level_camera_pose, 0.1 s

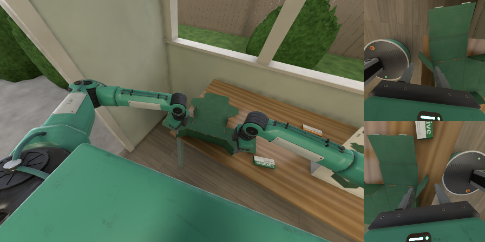R 278 574 281, 2 100 5, -15 6 -99, 55. L -11 573 389, 2 100 6, 63 -6 77, 53. Base. Camera 684, 0 79 61, 100 0 0
R569643320502600505485506401055 L497643347502600506563494577053 B500500500

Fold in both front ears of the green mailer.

L495643348502600506554494584056
